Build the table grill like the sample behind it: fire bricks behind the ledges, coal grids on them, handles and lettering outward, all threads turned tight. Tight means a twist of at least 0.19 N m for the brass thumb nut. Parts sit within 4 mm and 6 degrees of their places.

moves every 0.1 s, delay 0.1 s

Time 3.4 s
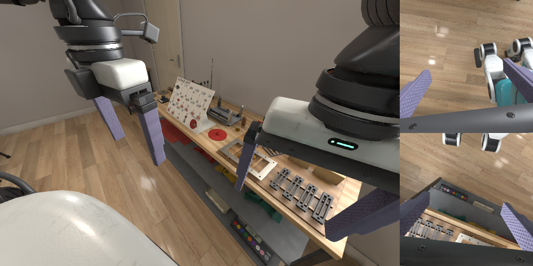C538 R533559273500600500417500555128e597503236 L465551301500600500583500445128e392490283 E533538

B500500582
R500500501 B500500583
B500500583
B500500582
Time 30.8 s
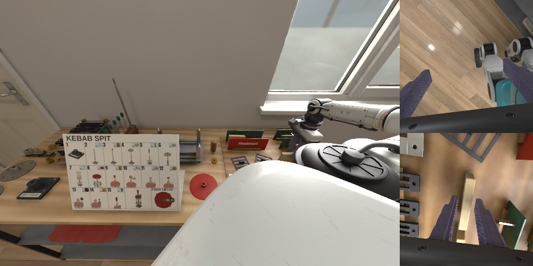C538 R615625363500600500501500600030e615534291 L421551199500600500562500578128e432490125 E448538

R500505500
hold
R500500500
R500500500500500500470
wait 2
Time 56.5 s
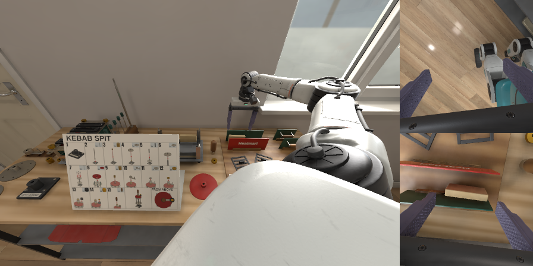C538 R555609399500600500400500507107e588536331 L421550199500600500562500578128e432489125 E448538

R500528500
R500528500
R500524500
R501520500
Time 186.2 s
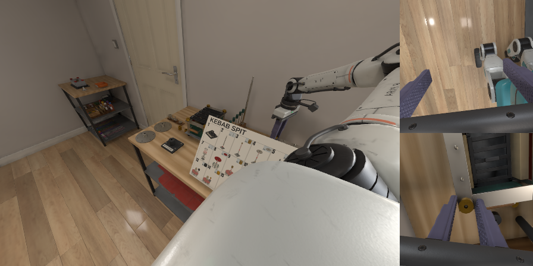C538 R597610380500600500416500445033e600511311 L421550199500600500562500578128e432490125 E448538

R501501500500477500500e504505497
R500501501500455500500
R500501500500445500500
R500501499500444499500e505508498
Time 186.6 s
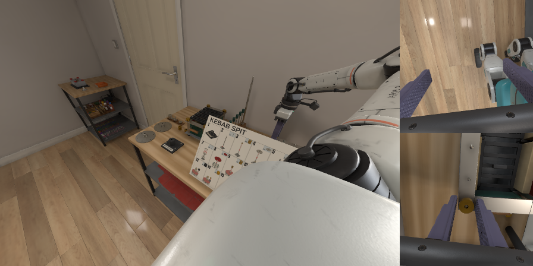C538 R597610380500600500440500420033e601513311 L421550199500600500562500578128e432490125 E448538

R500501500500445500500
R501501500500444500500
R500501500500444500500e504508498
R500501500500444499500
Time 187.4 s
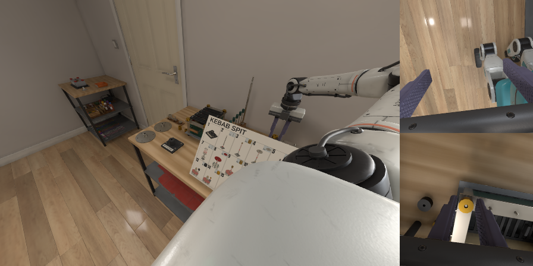C538 R597610379500600500587500450033e605519308 L421550199500600500562500578128e432489125 E448538

R501501500500444500500
R501501499500444500500e503507498
R501501499499445500500
R500501500499444500500
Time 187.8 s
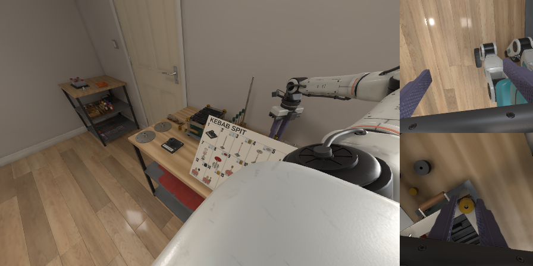C538 R597610380500600500595500532033e606522308 L421550199500600500562500578128e432489125 E448538

R500501500500444500500
R500501500500444500500e503506497
R501501499500444500500
R500501500500445500500
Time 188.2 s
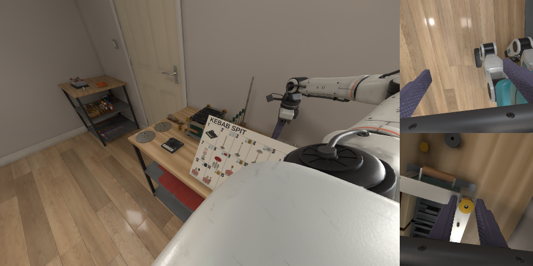C538 R597610380500600500529500596033e607525307 L421550199500600500562500578128e432489125 E448538

R501501500500445499500
R501500500500444500500e502507499
R501501500500444500500
R500501501500444500500
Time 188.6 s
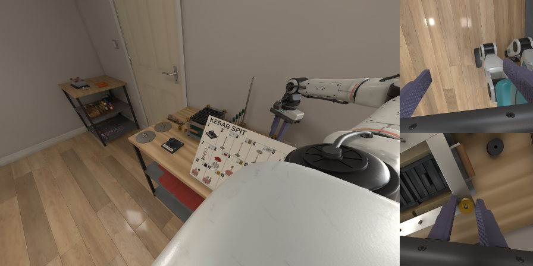C538 R597610379500600500457500590033e607526307 L421550199500600500562500578128e432490125 E448538

R500501500500444499500
R500500500500448500467e501504500
R501500501500468500500
R501501501500489500500
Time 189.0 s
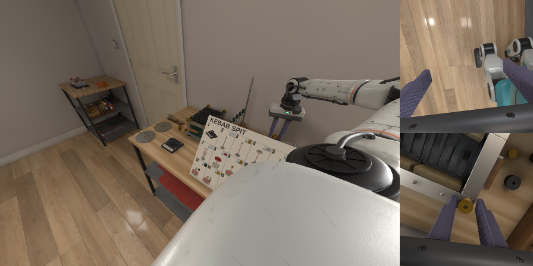C538 R597610379500600500405500530033e608527307 L421550199500600500562500578128e432489125 E448538

hold
hold
hold
R500501500500524500500
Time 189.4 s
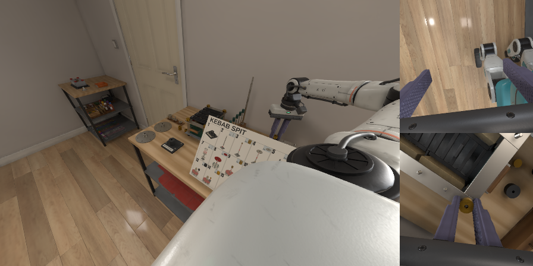C538 R597610380500600500402500520023e608528307 L421550199500600500562500578128e432490125 E448538

R500501500500547500500e499497501
R500501500500555500500
R500501500500556500500e499497501
R500501500500556500500
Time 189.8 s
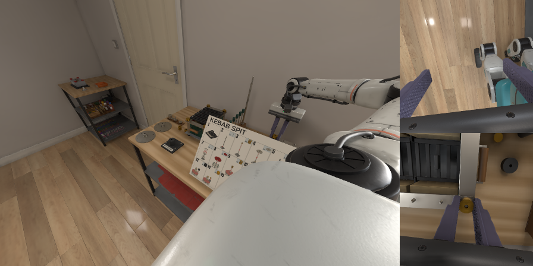C538 R597610380500600500435500576023e607526307 L421550199500600500562500578128e432490125 E448538

R500501500500556500500e499497501
R500501500500556499500
R500501500500556499500
R500501500500555500500e499497500
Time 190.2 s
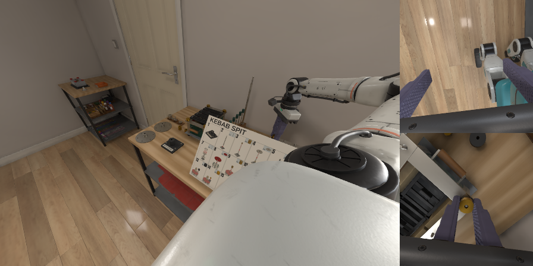C538 R597610380500600500514500599023e607525307 L421550199500600500562500578128e432490125 E448538

R500501500500555500500
R500501500500556500500
R500501500500556500500e499496500
R500501500500556500500
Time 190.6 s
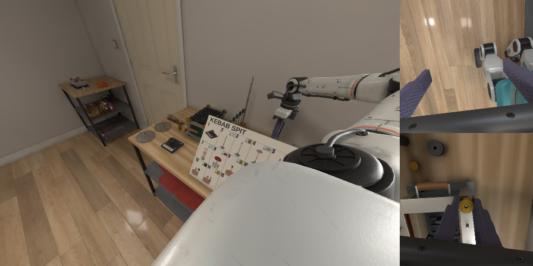C538 R597610380500600500583500555023e606522308 L421550199500600500562500578128e432489125 E448538

R500501500500556499500
R500501500500556499500e498495501
R500501500500556500500
R500501500500555499500
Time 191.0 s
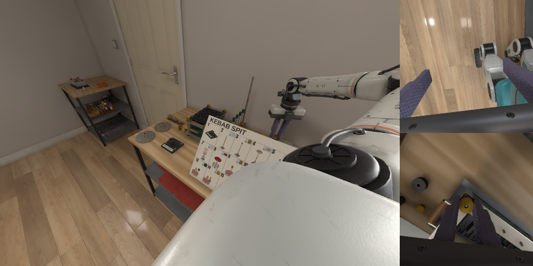C538 R597610380500600500593500464023e605520309 L421550199500600500562500578128e432490125 E448538

R500501500500553499500
R500501500500540500500e499497499
R500502500500526500500
R500502500500520500500
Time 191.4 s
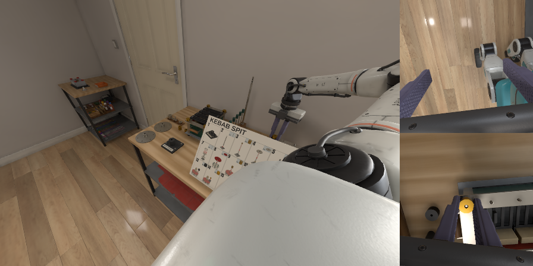C538 R597610380500600500558500419023e604518309 L421550199500600500562500578128e432489125 E448538

R500502500500518500500
R500502500500518499500
R500502500500521499500
R500502500500534500500
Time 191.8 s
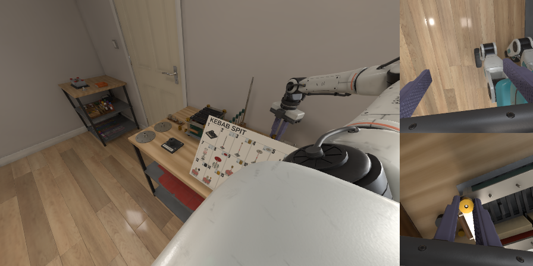C538 R597610380500600500533500405023e604517309 L421550199500600500562500578128e432490125 E448538

R500502500500548500500e498496501
R500502500500554500500
R500502500500553500500
R500502500500540500500
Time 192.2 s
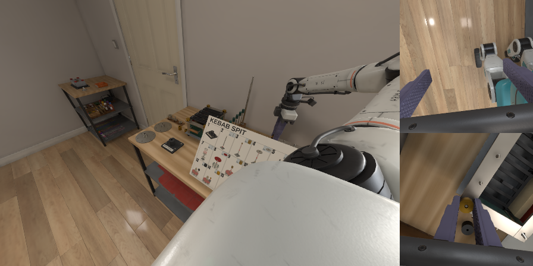C538 R597610380500600500463500407023e602515310 L421550199500600500562500578128e432490125 E448538

R500502500500526500500
R500502500500520500500e499499500
R500502500500518500500
R500502500500518500500
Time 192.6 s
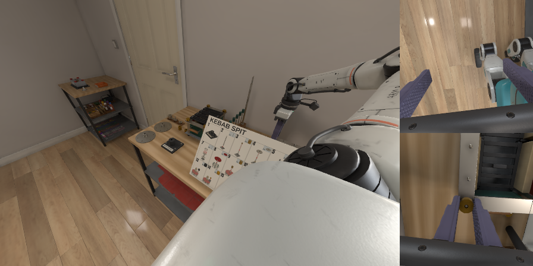C538 R597610380500600500429500430023e601513311 L421550199500600500562500578128e432489125 E448538

R500502500500517500500
R500502500500510500500
hold
hold
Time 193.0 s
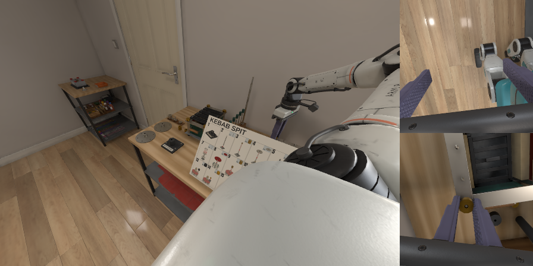C538 R597610380500600500416500445023e600512311 L421550199500600500562500578128e432490125 E448538

R500500500500500500500
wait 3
R500500500500499500510
hold
R500500500500500500500
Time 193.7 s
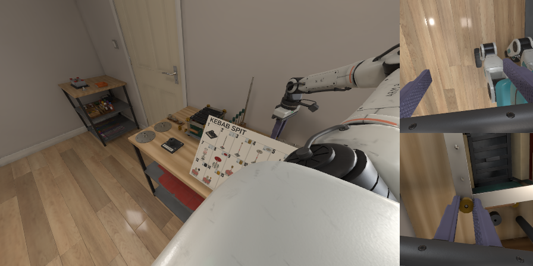C538 R597610380500600500417500445029e600512311 L421550199500600500562500578128e432489125 E448538

hold
R500500500500499500500
R500501500500481500500
R500502500500458500500
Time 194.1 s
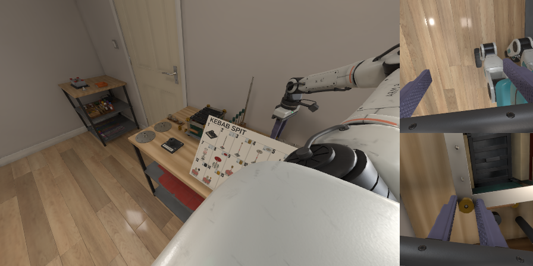C538 R597610380500600500419500441033e600512311 L421550199500600500562500578128e432489125 E448538

R500502500500446499500
R502502500500444499500e506509497
R502502499499444500500
R502502499499443500500
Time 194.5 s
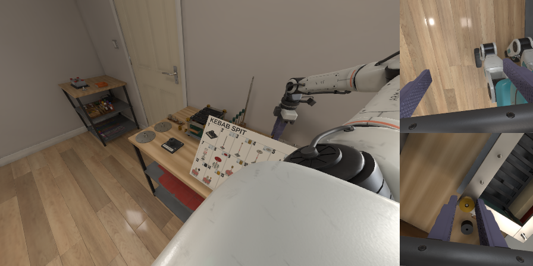C538 R597610380500600500485500401033e602515310 L421550199500600500562500578128e432490125 E448538

R500502500500443500500e504508497
R498502500500443500500
R499502500500443500500
R500502500500445500500
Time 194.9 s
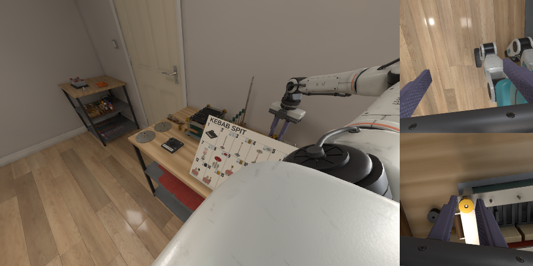C538 R597610380501600500565500424033e604517309 L421550199500600500562500578128e432490125 E448538

R501502500500457500500e503507499
R501502500500471500500
R501502500500479500500
R501502500500481500500
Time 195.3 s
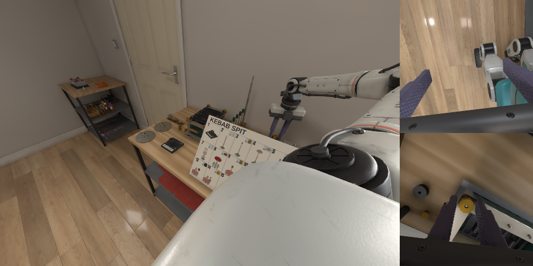C538 R597610380500600500597500476033e605520308 L421550199500600500562500578128e432489125 E448538

R500502500500482500500
R500502500500481500500
R500502500500468499500
R500502500500453499500e503508499
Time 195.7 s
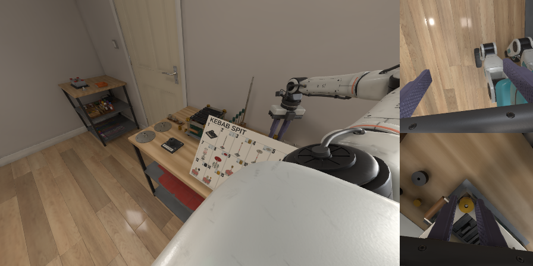C538 R597610380500600500600500504033e605520308 L421550199500600500562500578128e432489125 E448538

R501502499499446500500
R501502499499444500500
R501502500500443499500
R500502501500443499500
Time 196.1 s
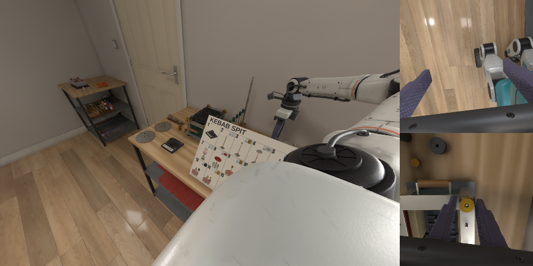C538 R597610380500600500566500575033e606523308 L421550199500600500562500578128e432489125 E448538

R502502500499444499500e502508499
R502502500499444500500
R502502499500443500500
R501502500500444500467
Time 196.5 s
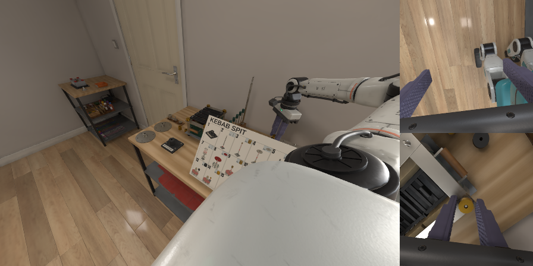C538 R597610380500600500487500599033e607525308 L421550199500600500562500578128e432489125 E448538

R501502500500463499500
R501502501500486500500
R500502500500497500500
hold
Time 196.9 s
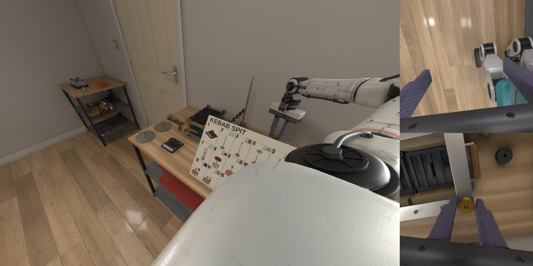C538 R597610380500600500445500583024e607525307 L421550199500600500562500578128e432489125 E448538

hold
R500502500500502500500
R500502500500520500500e500501501
R500502500500544500500
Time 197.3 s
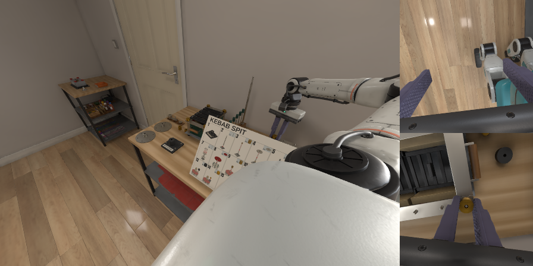C538 R597610380500600500449500586023e607525307 L421550199500600500562500578128e432490125 E448538

R500502500500556500500
R500502500500559500500e499497501
R500502500500559500500
R500502500500559500500
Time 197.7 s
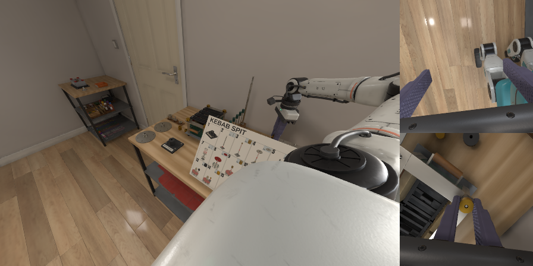C538 R597610380500600500527500596023e607525308 L421550199500600500562500578128e432490125 E448538

R500502500500560500500e499497500
R500502500500560500500
R500502500500560500500
R500502500500558500500
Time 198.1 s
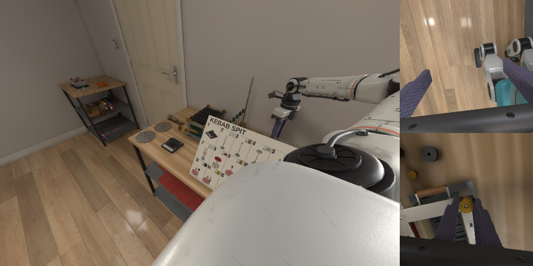C538 R597610380500600500591500540023e606523308 L421550199500600500562500578128e432490125 E448538

R500502500500546499500
R500502500500531499500e499498500
R500502500500523500500
R500502500500521500500
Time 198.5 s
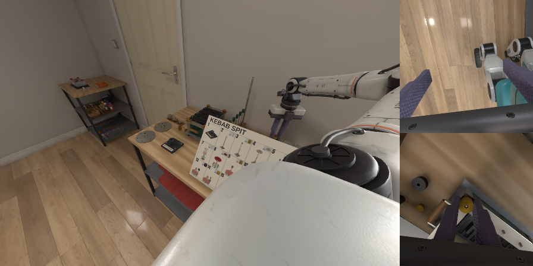C538 R597610380500600500598500482023e605520309 L421550199500600500562500578128e432489125 E448538

R500502500500521500500
R500502500500521500500
R500502500500520500500
R500502500500520499500
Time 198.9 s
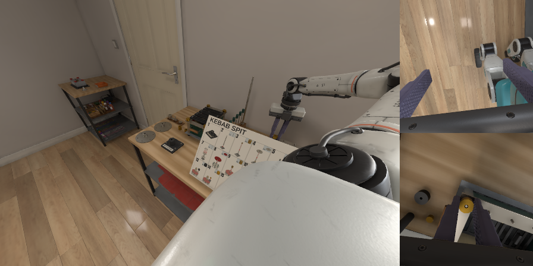C538 R597610380500600500589500454023e605519309 L421550199500600500562500578128e432489125 E448538

R500502500500520499500
R500503500500521500500e500500500
R500503500500521500500
R500503500500521500500
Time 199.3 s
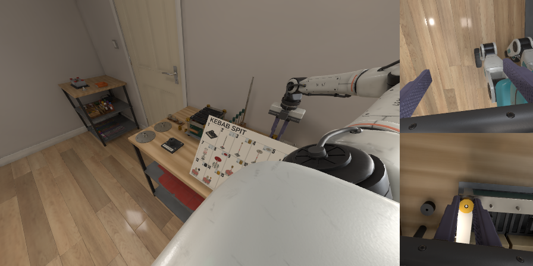C538 R597610380500600500569500428023e604518309 L421550199500600500562500578128e432490125 E448538

R500503500500533500500
R500503500500548500500e498496501
R500503500500538500500
R500503500500516499500
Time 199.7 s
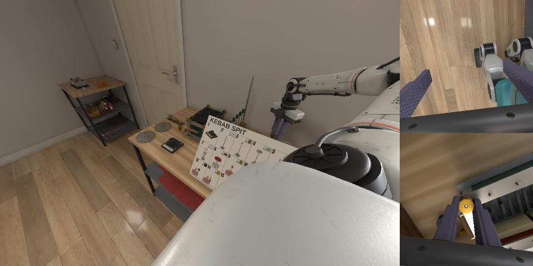C538 R597610380500600500527500404023e604517309 L421550199500600500562500578128e432490125 E448538

hold
hold
R500503500500509500500
R500503500500518500500
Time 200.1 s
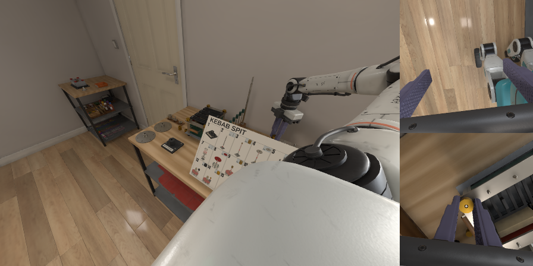C538 R597610380500600500519500402023e603517310 L421550199500600500562500578128e432490125 E448538

R500503500500521500500
R500503500500520500500
R500503500500520500500
R500503500500520500500
